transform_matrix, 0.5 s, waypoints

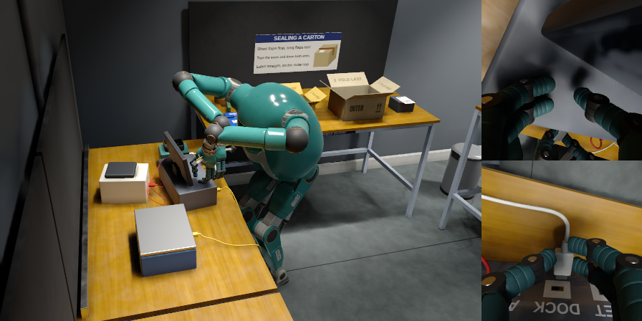R 403 91 50, 12 -2 -99, 8 100 -2, 9, tips 0 -12 144, 12 12 146, -12 15 147. L 518 152 108, 7 -34 -94, 28 -90 34, 18, tips 0 21 146, 12 -14 144, -12 -15 145. Base. Camera 1342 1477 1050, -54 -69 -48, -80 60 4
right matrix: -0.990 0.076 0.115 0.403 0.074 0.997 -0.024 0.091 -0.117 -0.016 -0.993 0.050; gripper: 0.009; thumb: 0.000 -0.012 0.144; index: 0.012 0.012 0.146; middle: -0.012 0.015 0.147
left matrix: 0.957 0.282 0.066 0.518 0.287 -0.897 -0.336 0.152 -0.035 0.340 -0.940 0.108; gripper: 0.018; thumb: 0.000 0.021 0.146; index: 0.012 -0.014 0.144; middle: -0.012 -0.015 0.145
base: 0.000 0.000 0.000

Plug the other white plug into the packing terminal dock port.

right matrix: -0.991 0.076 0.114 0.404 0.074 0.997 -0.024 0.089 -0.116 -0.016 -0.993 0.050; gripper: 0.000; thumb: 0.000 0.015 0.127; index: 0.012 -0.011 0.135; middle: -0.012 -0.012 0.133
left matrix: 0.958 0.282 0.058 0.517 0.285 -0.898 -0.336 0.151 -0.042 0.338 -0.940 0.101; gripper: 0.031; index: 0.012 -0.028 0.150; middle: -0.012 -0.026 0.149
